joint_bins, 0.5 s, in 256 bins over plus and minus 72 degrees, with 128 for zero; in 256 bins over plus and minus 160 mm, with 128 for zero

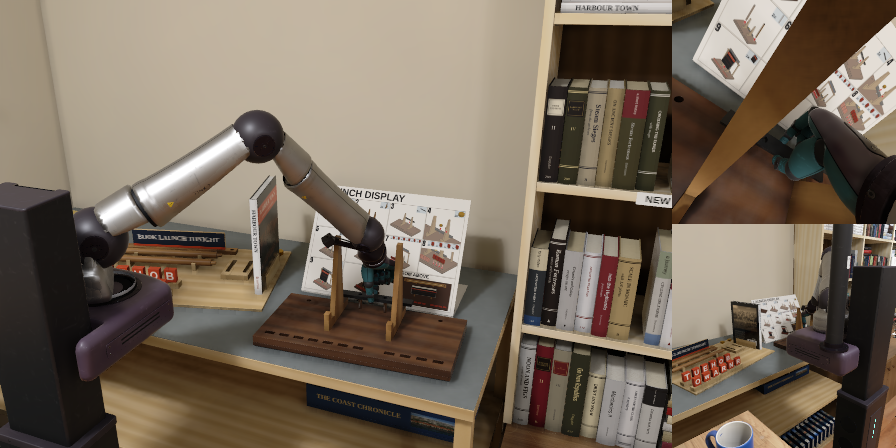R joints 51 62 10 75 46 28 -90, 563 -369 72, 0 1 -100, 100 5 0, 10, tips 15 29 124, 15 62 125, 6 45 63, -10 43 56, -22 42 51. Torso joints 796. Base. Camera -788 -826 802, 86 35 -36, 38 -93 -1

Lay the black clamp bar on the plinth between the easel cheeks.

129 131 129 127 128 126 126 0 128 128 128 128 128 128 128 128 128 128 128 128 128 128 128 128 128 128 128
